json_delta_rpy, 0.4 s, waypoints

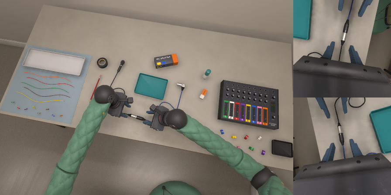R 634 226 845, 19 60 -77, 95 -30 0, 46. L 669 333 851, -10 -36 -93, -96 28 0, 46. Camera 423 225 1843, 31 0 -95, 0 -100 0

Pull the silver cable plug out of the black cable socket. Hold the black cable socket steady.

{"right": {"position": {"x": 2.0, "y": 4.0, "z": -6.0}, "rotation": {"roll": -0.1, "pitch": 0.1, "yaw": -0.2}}, "left": {"position": {"x": 0.0, "y": -2.1, "z": -6.0}, "rotation": {"roll": 0.3, "pitch": 0.1, "yaw": -0.3}}}
